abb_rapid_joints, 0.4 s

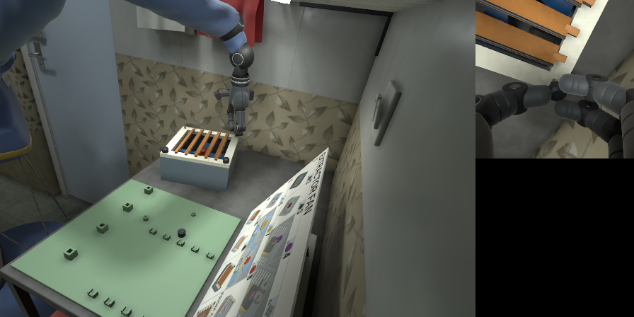R joints -30 129 18 93 -63 31 58, 747 -633 125, 9 4 -99, 49 87 8, 5, tips 0 -15 159, 15 13 160, -15 10 160. Torso joints 533. Base. Camera 142 -1279 521, 60 62 -50, 76 -65 11
MoveAbsJ [-30.1,128.6,17.8,93.0,-62.7,30.8,58.0], vmax, fine, tool0;
g_MoveTo 4.6;
Set_thumb [0.0,-15.4,158.6];
Set_index [15.2,13.4,160.3];
Set_middle [-15.2,10.1,159.7];
Set_torso [532.9];
Set_base [0.0,0.0,0.0];

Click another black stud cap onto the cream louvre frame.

MoveAbsJ [-30.0,128.3,17.7,93.1,-62.5,30.6,57.8], vmax, fine, tool0;
g_MoveTo 0.0;
Set_thumb [0.0,-9.4,154.9];
Set_index [15.2,5.0,155.0];
Set_middle [-15.2,7.7,158.8];
